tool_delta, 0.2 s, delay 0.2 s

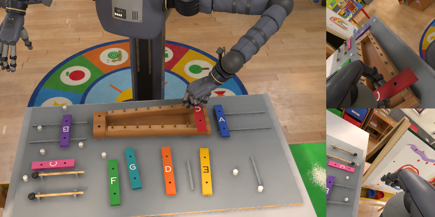R -452 806 1036, 0 100 0, -28 0 -96, 96, tips 15 -12 123, 21 106 124, 4 106 125, -13 107 122, -28 104 102. L 131 1020 1042, 1 100 -2, 100 -1 9, 25, tips 15 -26 124, 23 -66 125, 6 -65 125, -10 -43 56, -22 -42 51. Camera 1104, 1 71 71, 100 -1 0

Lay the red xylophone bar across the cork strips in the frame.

R500500500 L500500520500500500486t501480494i499509497m499510497r500500500l500500500
